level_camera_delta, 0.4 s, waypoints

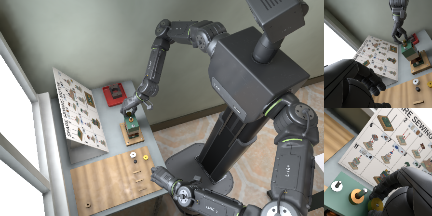R -82 1069 665, 0 100 -1, -98 0 -21, 15, tips 10 26 104, 21 51 105, 6 57 106, -8 34 49, -18 35 44. L 62 963 316, -21 96 20, 69 29 -66, 19, tips 13 -23 105, 20 -55 106, 6 -55 105, -8 -34 55, -18 -33 50. Base. Camera 1220, 6 83 55, 100 -8 0

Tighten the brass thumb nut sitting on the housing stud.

R500500503501526501485t509511497i498495498m498488496r499502498l500501499 L500500500500500500501t500501500i500500500m500500500l500500500 B500500500
